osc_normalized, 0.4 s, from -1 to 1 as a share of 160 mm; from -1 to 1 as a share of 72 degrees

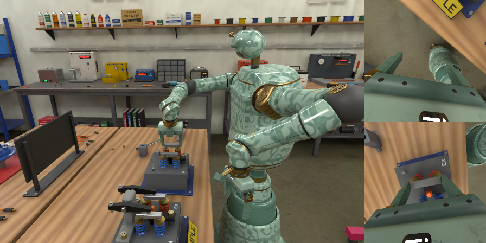R 453 48 179, -1 -24 -97, -99 10 -2, 77. L 223 431 136, 0 0 -100, 30 -95 1, 110. Base. Camera 408 1039 661, -1 -94 -35, -100 2 -1

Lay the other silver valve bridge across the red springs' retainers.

[-0.002, -0.003, -0.028, 0.000, 0.000, 0.000, -0.22, 0.000, 0.000, 0.000, 0.000, 0.000, 0.000, -1.00, 0.000, 0.000, 0.000]
